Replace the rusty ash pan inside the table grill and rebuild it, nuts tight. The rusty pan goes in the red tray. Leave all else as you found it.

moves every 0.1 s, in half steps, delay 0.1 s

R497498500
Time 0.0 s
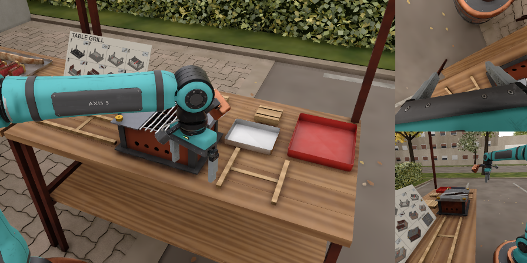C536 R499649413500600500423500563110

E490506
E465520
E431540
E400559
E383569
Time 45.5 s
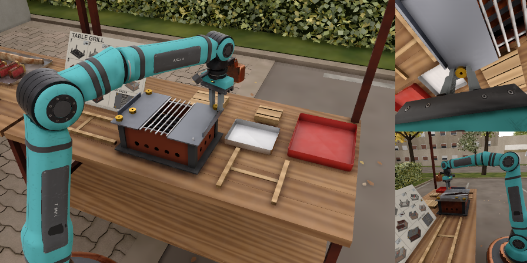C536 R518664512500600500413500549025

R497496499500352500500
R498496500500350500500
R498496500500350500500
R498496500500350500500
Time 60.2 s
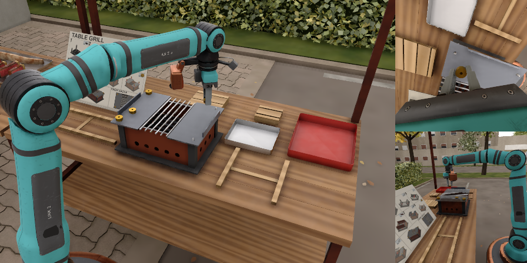C536 R508656510500600500510500401025

R358496538500604500500
R346496542502614500500
R339496542502618502500
R339498543503620501500
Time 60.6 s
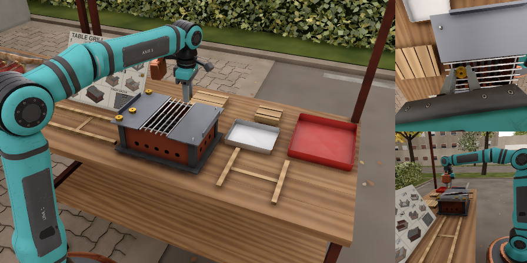C536 R486656516501600499457500410025

R339498542501618502500
R343500540501616502500
R366512533502598501500
R398528524502576501500
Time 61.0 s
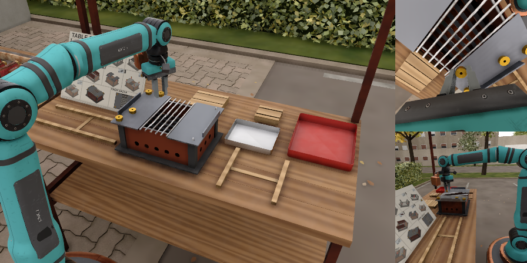C536 R462656522501600499411500454025

R439544515502548501500
R468552507
R487542501
hold
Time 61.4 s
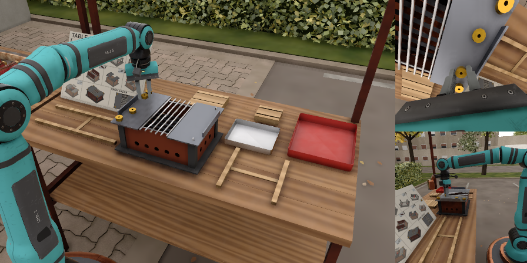C536 R452663525500600500402500480025

hold
hold
R500500498500500500513
hold
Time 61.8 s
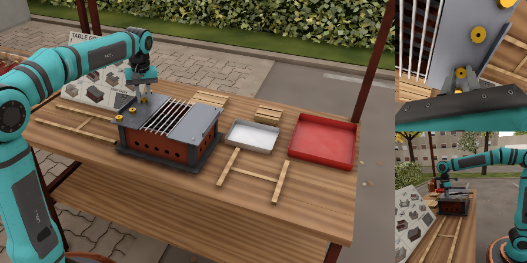C536 R451665525500600500402500480027

hold
hold
R498496498
R498480498
R498458498
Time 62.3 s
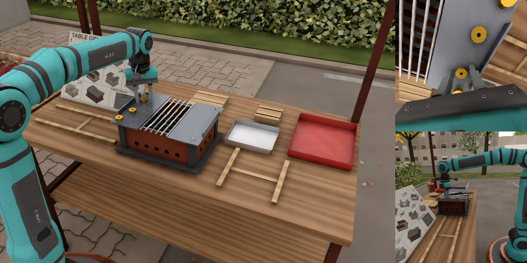C536 R451665525500600500402500480038

R508442491500502500500
R521440486500506500487
R551454467500514500500
R583472449500524500500
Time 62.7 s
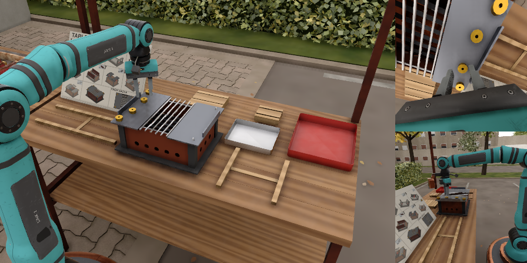C536 R454656523500600500401500483025

R612488428500532500500
R629496417500538500500
R637498412500540500500
R640498412500540500500
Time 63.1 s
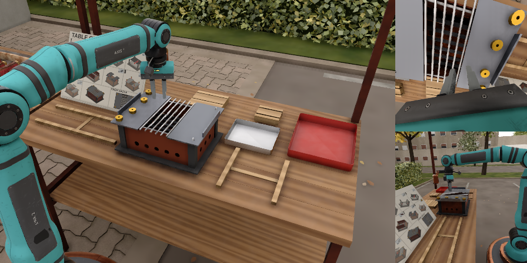C536 R472655512499600500400499501025

R643498410498540498500
R642498410498540498500
R642498410498540498500
R637498412500540498500
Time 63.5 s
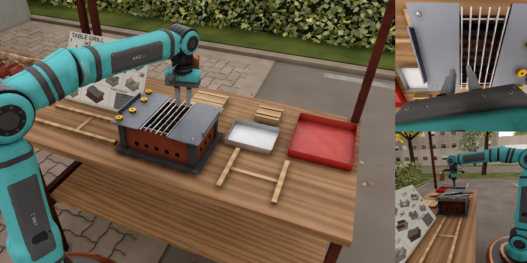C536 R495655499499600500403499523025

R620500424500534498500
R593500439499526498500
R559498462499516498500
R531498479
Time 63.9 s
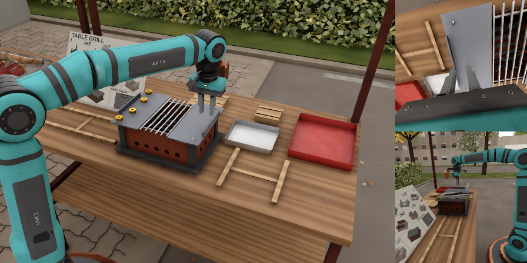C536 R511655488499600501408499539025

hold
hold
hold
hold
R497518499
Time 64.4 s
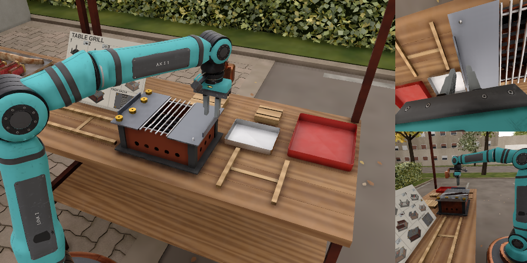C536 R513655487500600500408500540025

R497536499
R497554499
R497558499
R500542500499500498500
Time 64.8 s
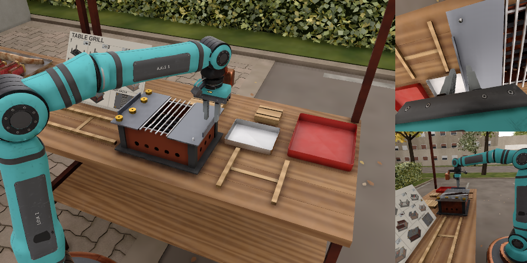C536 R513662487500600500408500540025

hold
hold
R497500499
hold
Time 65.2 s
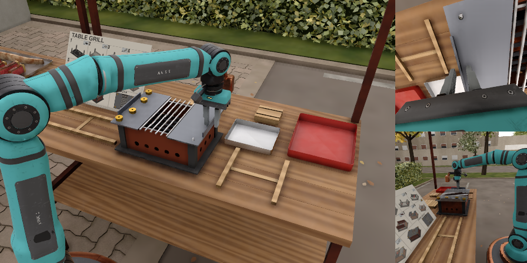C536 R513665487500600500408500540025

R497498499500500500475
hold
hold
hold
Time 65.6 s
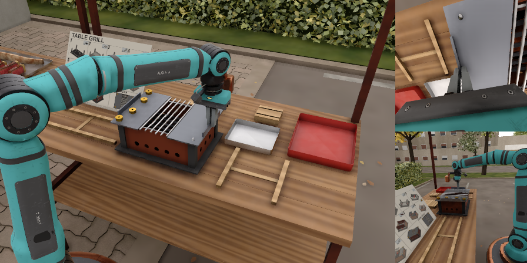C536 R513665487500600500408500540005

R497486499
R497464499
R497442499
R496422500
R497422499
R497444499
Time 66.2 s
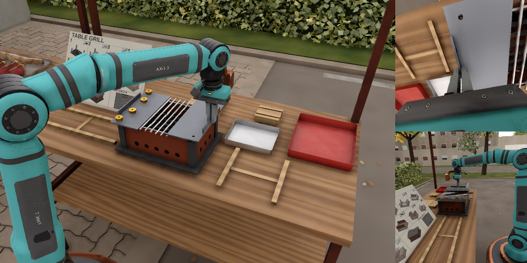C536 R513658487501600499408502540005

hold
hold
hold
hold
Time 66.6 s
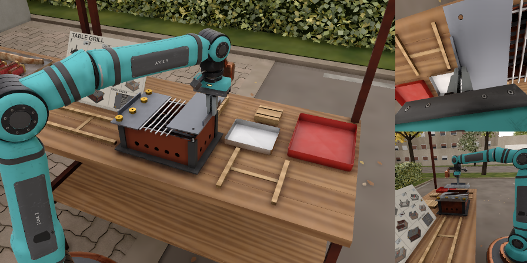C536 R513654487502600499408502540005

R475490509502500506500
R447492519
R406490534
R371490545
R349490555
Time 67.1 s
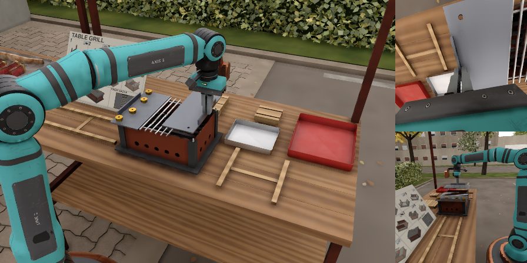C536 R505654490501600499408501540005

R338490558
R336490559
R334490559
R336490559
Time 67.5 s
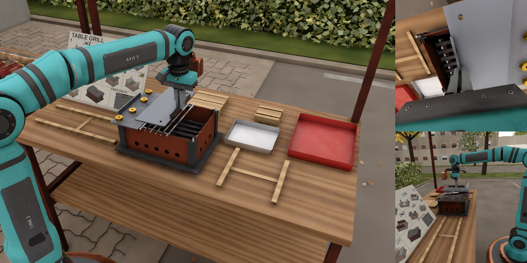C536 R480654500501600499408501540005

R334492560
R336490559
R334490560
R336490559
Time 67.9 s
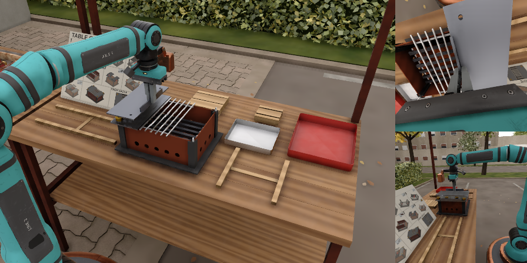C536 R455654509501600499408501540005

R336490559
R336490559
R336494559
R338502560
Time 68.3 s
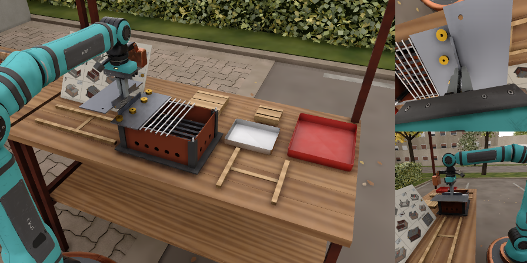C536 R429653519501600499408501540005

R342518558502500505500
R354540555
R366564552
R379586549
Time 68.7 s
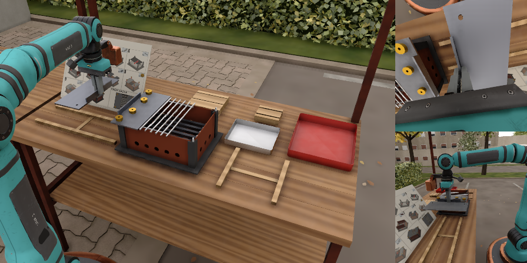C536 R405658528501600500408501540005

R390600544
R398608541
R407608537
R427600528
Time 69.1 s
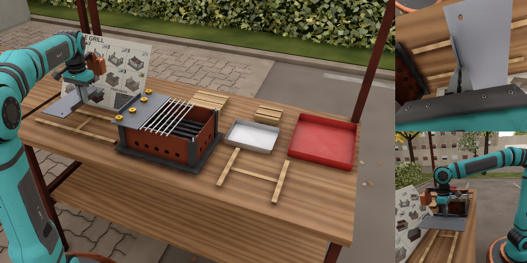C536 R388675535501600500408501540005

R452588519
R475572509
R490556502
R497532499
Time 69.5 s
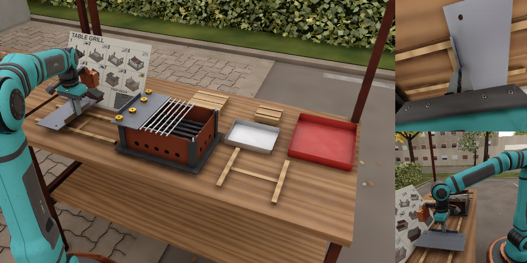C536 R380690539501600499408501540005

hold
hold
hold
hold
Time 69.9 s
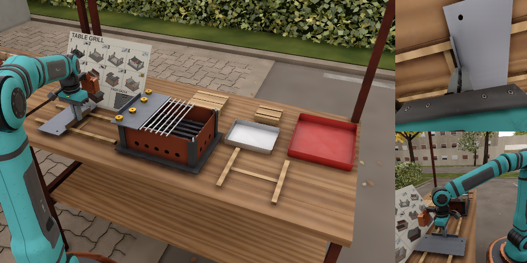C536 R380694539500600500408500540005

R500500500499500498520
hold
hold
R501500497
R501488497
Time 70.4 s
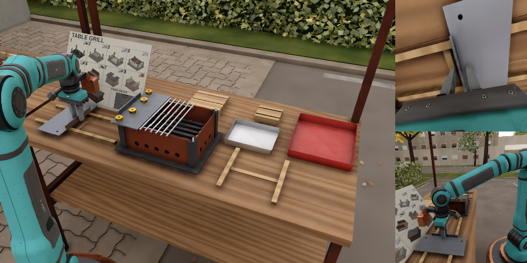C536 R380694539501600499408501540025

R500466496
R507440495
R519420489
R548410479500500500505
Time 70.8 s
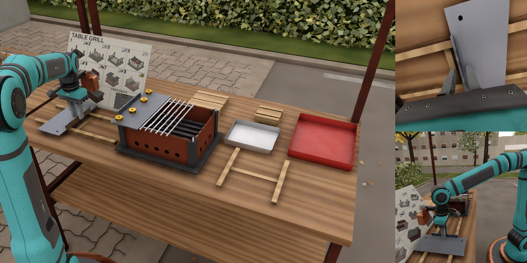C536 R380689539500600499408501540025

R580410467
R608416457
R625418452
R633418449
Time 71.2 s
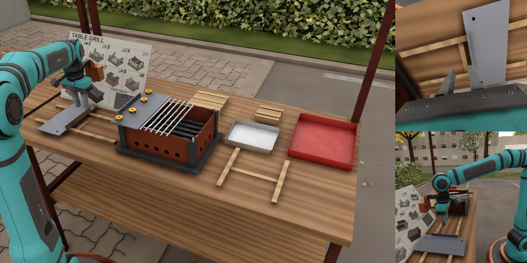C536 R392675534500600499408500540030

R634418448
R636420447
R640426446
R644438444
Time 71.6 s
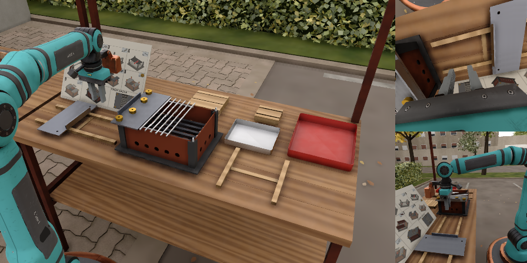C536 R413663527500600499408500540030

R647452442
R652470443
R654484442
R655492441
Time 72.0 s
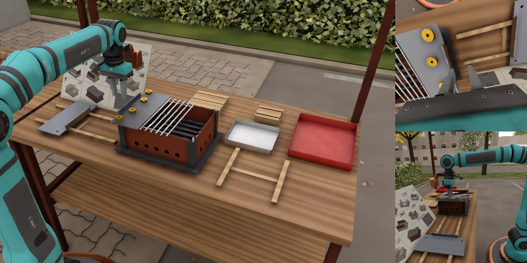C536 R436655518500600500408500540030

R655496441
R652498443
R646500445
R623504453
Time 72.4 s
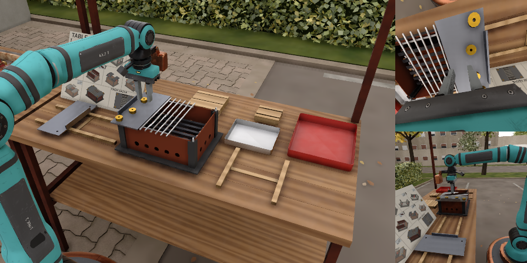C536 R460655509500600500408500540030

R591508464
R556510478
hold
hold
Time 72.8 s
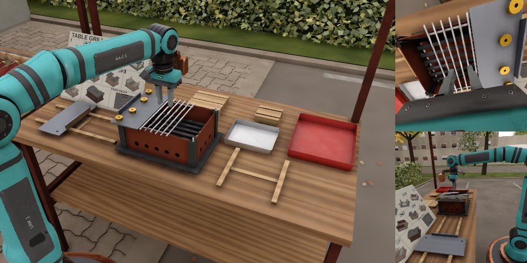C536 R475656504500600500408500540030

hold
R499500498
hold
hold
hold
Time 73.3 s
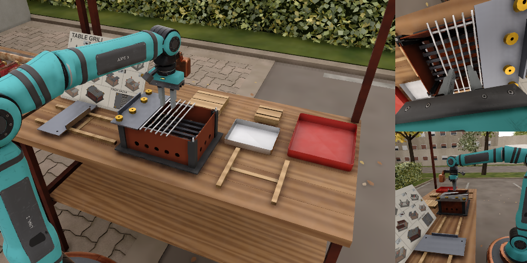C536 R476657504500600499408501540030

R499520498
R498542496
R498562496
R498564496503500501500
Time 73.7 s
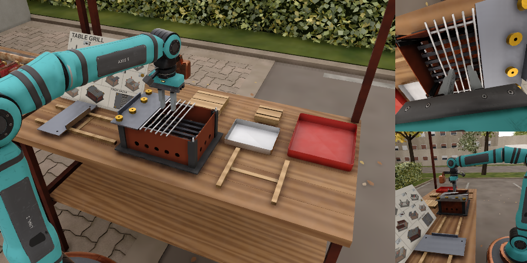C536 R476662503500600499408501540030

R499546498
R499526498
R499508498
hold
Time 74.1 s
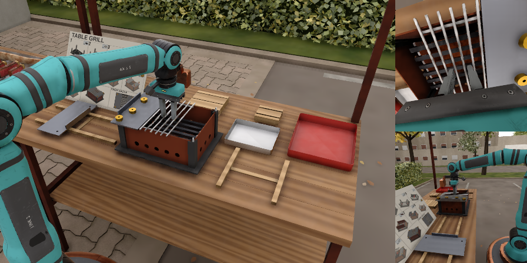C536 R476668503500600500408500540030

hold
R499498498500500500470
hold
hold
hold
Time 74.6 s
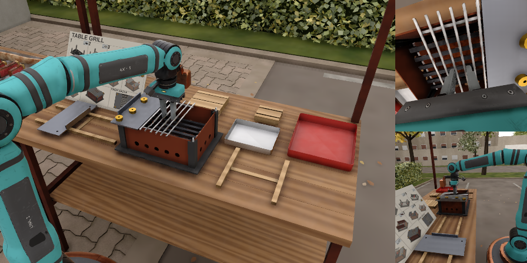C536 R476668503500600500408500540025

R499494498
R499476498
R499454498
R499434498
R499428498
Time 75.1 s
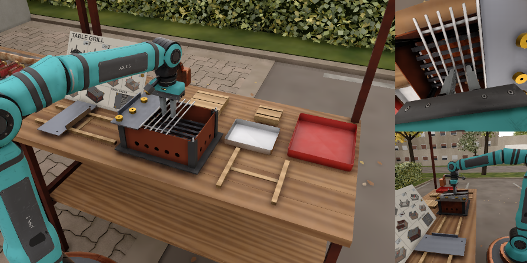C536 R476663503500600500408500540025

R499444498
hold
hold
hold
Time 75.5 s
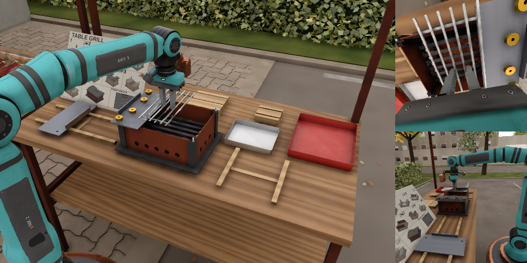C536 R476657503500600500408500540025

hold
R476496506
R450496515
R406496530
R374496542
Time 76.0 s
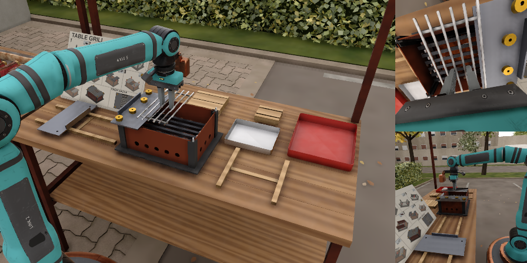C536 R472657505500600500408500540025

R351496550500500500500
R341494552
R338496553
R336496554
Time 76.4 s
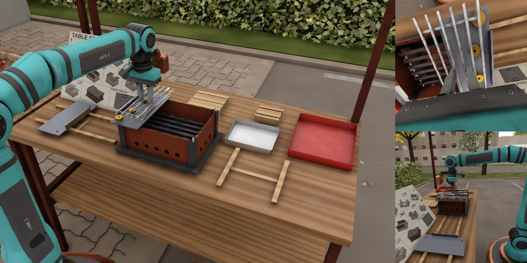C536 R450657512501600500408501540025

R335496552
R337496552
R344504548
R361518546
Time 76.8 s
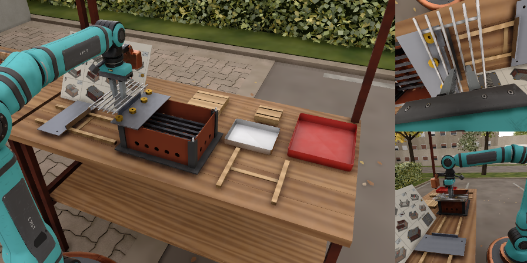C536 R424657521501600500408501540025

R393550534
R427584523
R461618510
R484638503
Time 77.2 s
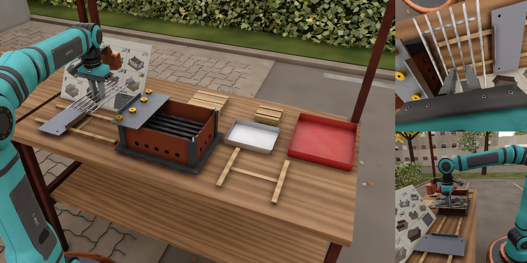C536 R407665527501600500408501540025

R496646500
R501640497
R501614497
R501584497
